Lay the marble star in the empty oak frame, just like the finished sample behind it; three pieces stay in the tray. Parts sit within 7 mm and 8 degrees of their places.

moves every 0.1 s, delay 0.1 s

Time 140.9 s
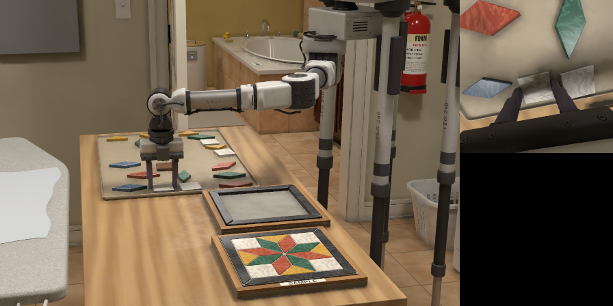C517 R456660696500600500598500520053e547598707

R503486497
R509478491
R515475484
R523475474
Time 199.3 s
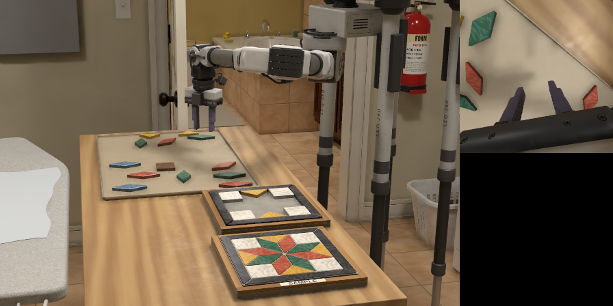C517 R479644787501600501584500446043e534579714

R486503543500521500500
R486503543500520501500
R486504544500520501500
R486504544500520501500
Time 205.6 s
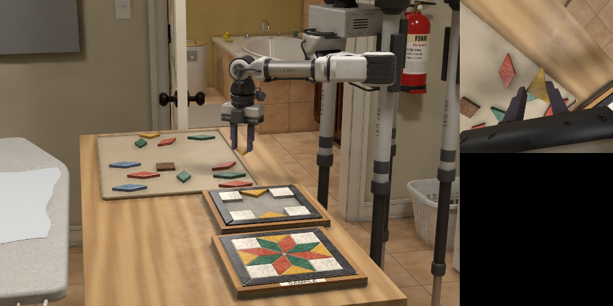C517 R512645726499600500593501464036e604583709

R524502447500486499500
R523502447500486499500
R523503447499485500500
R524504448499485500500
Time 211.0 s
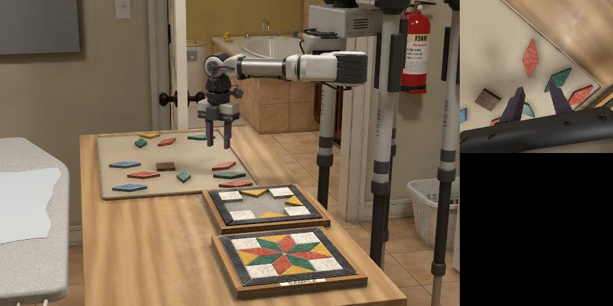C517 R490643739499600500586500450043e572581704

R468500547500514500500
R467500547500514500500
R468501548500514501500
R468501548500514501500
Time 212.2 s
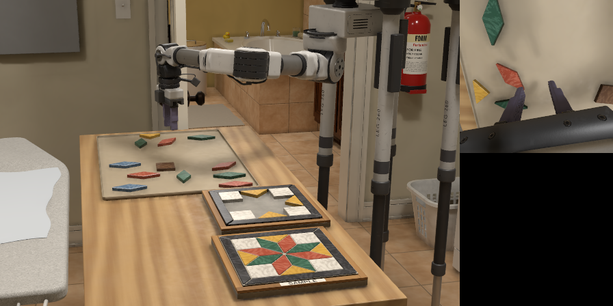C517 R451645797500600501544500410043e509583731

R469507547500514500500
R469508546500514500500
R472511541500512501500
R477512533500510501500
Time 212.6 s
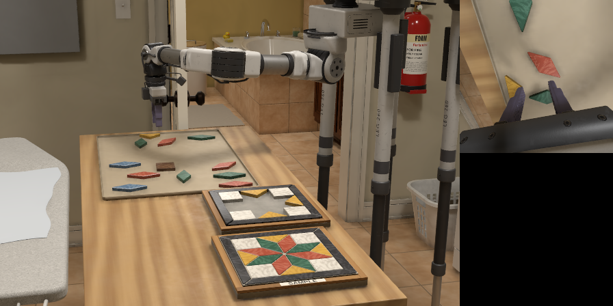C517 R438648816501600500525500403043e496586748

R486511521500507501500
R492508511500505501500
R497505504
hold
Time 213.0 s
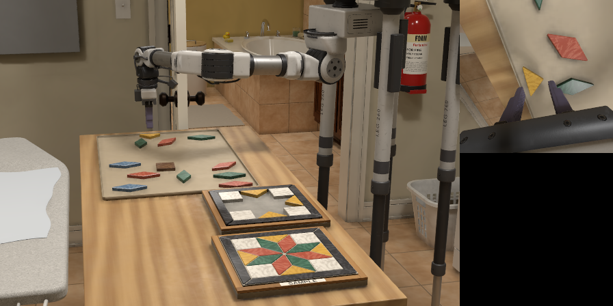C517 R433652824500600500516500401043e492589755

hold
R500500499
hold
R501503499
R501509500501500499500
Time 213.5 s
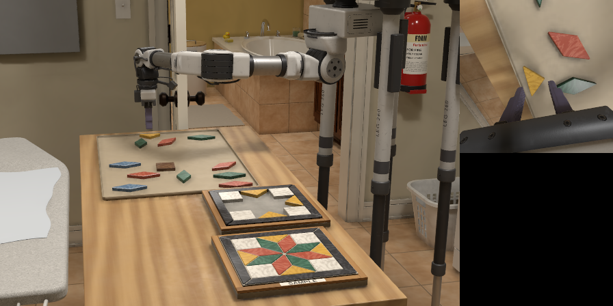C517 R433652824500600500516500401043e492589754

R501514500
R501515501
R501512501
R501509500
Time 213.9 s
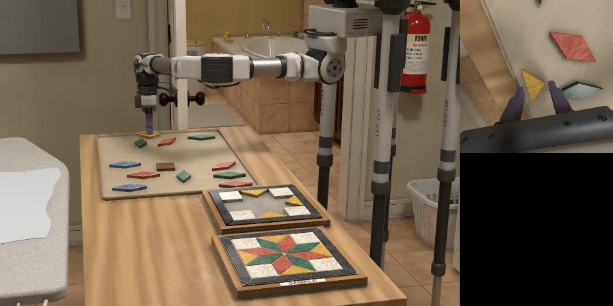C517 R433658824501600501516501401043e492592754

R500507500
hold
R500502499
R500501497
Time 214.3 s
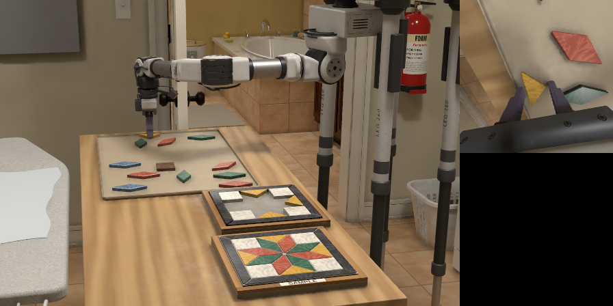C517 R433659824501600501516501401043e492593754

R501501496
R500501497
R500502498
hold
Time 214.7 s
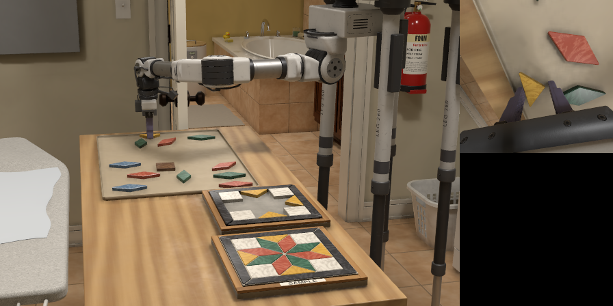C517 R433660822501600501516501401043e492593753

hold
R500500501500500500488
hold
hold
hold
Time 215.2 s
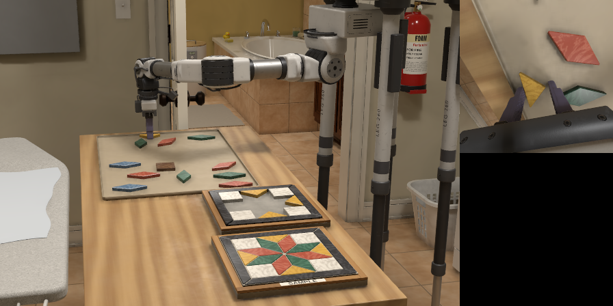C517 R433660823501600501516501401037e492593753

hold
hold
R500500499500500500495
hold
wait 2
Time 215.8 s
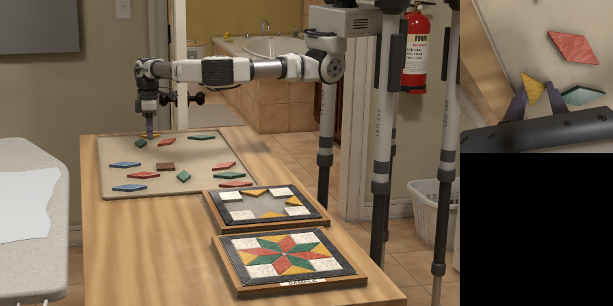C517 R433660822501600501516501401036e492593753

R502493498
R503487493500499500500
R507482483500495500500
R512481471500491500500
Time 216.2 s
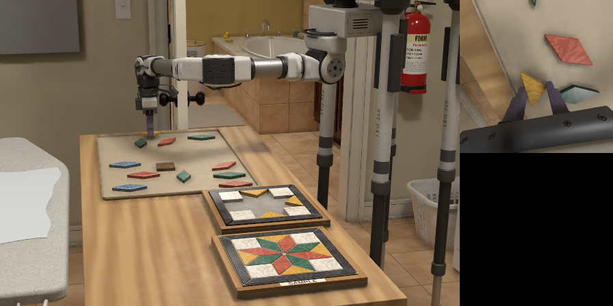C517 R435656819500600501518501402036e494590750

R517481460500488500500
R520484452500486500500e528492460
R522487449500485499500e532495459
R522490448500485499500
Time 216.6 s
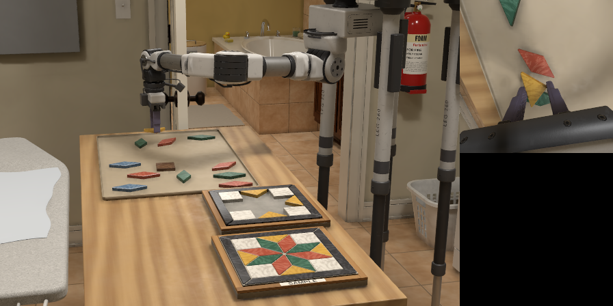C517 R442649801500600501536501407036e505587735

R522492447500485499500
R522493447500485500500
R523494447500485500500
R523495447500485500500
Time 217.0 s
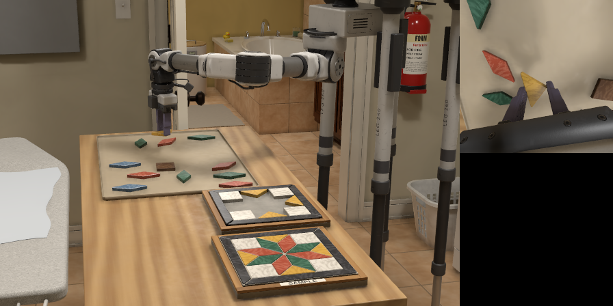C517 R451646780499600501555502416036e521585720

R523496447500485499500
R522496447500486499500
R522497447499486499500
R522498447499485500500
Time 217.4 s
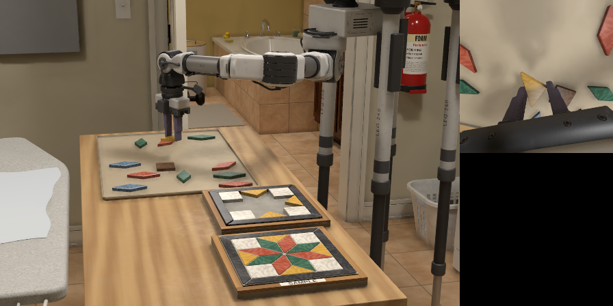C517 R460645758500600501571501429036e539583711

R523499447500485500500
R523499447500485500500
R523499447500485500500
R522499447500485500500
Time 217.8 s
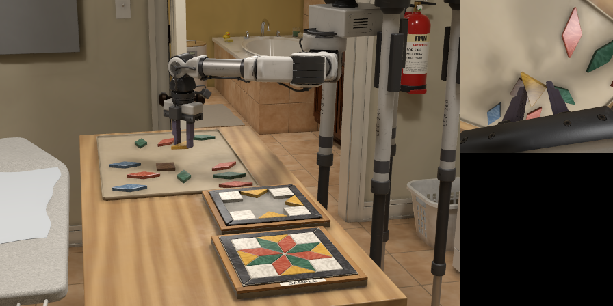C517 R470645737499600501584501446036e556583706

R522500447500485500500
R522501447500486499500
R523501447499486499500
R523501447499485500500
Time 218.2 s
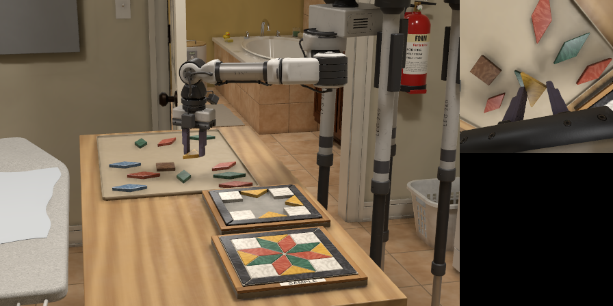C517 R477645718500600502592501462036e566583704

R522502447499485500500
R522503447500485500500
R522503447500485500500
R523504447500485500500
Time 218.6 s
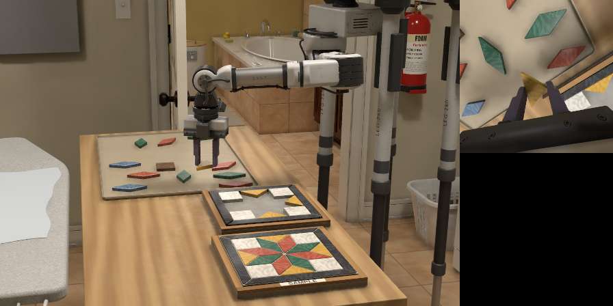C517 R488646694499600501599501485036e579584704

R523505447500485500500
R523506447499485500500
R522506447499486500500
R521507449499486500500
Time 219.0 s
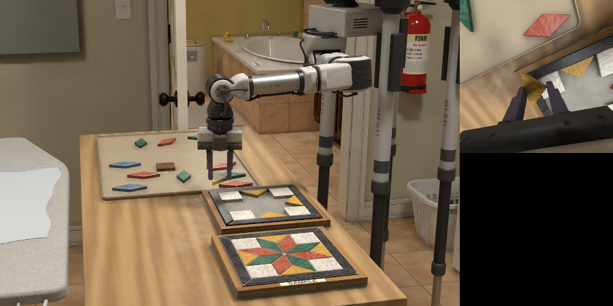C517 R497648672499600501600501506036e583586704

R519510454500487500500
R516511462500489500500
R511511476499493500500
R505509488499495500500
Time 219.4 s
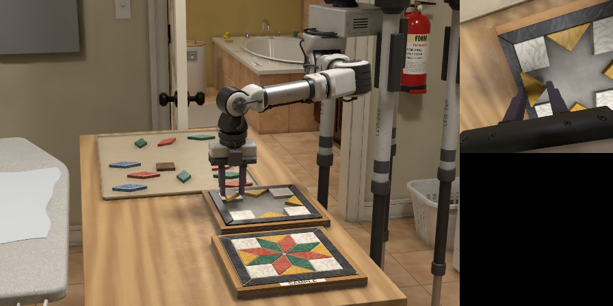C517 R503652657499600501598501521036e582589704

R502505496
hold
hold
hold
hold
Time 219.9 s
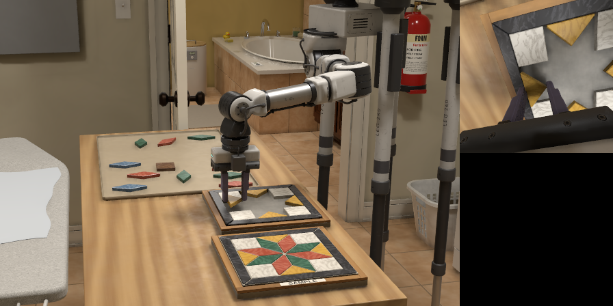C517 R504653656499600501597501523036e582589704

R498502499500501500500
R498504499500501499500
R498506500
R499506500
R499505500
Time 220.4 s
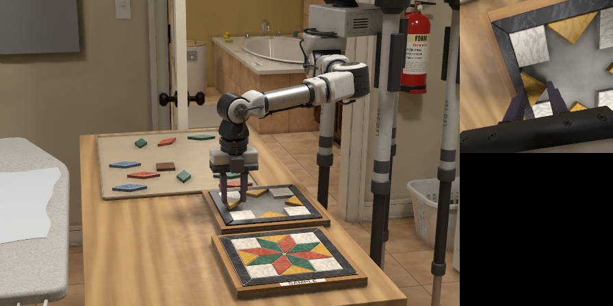C517 R503655656500600501598500522036e580590703

R499504499
hold
hold
hold
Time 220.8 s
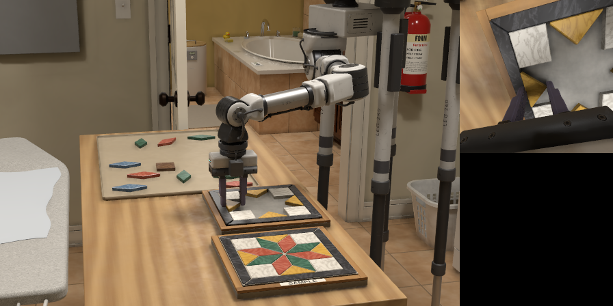C517 R503656655499600501598500522036e580591703

R500499500500500500510
R500500500500500500507
hold
hold
R500499501
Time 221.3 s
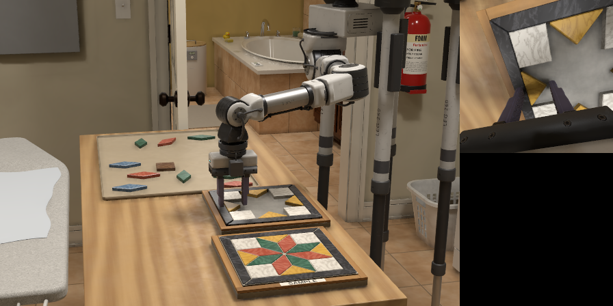C517 R503656655499600501598500522046e580591703

R499493502
R497486505
R492480514500499500500
R487478525500497500505
